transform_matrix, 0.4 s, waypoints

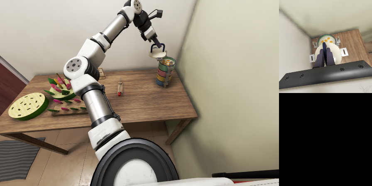R 835 -170 1067, 2 -64 -76, -100 -2 -1, 9. Camera 247 -7 1350, 64 -5 -77, -9 -100 0
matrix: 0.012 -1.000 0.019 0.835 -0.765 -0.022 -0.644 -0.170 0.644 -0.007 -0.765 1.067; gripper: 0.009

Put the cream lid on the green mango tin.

matrix: 0.002 -1.000 0.013 0.835 -0.765 -0.010 -0.644 -0.230 0.644 -0.009 -0.765 1.064; gripper: 0.000
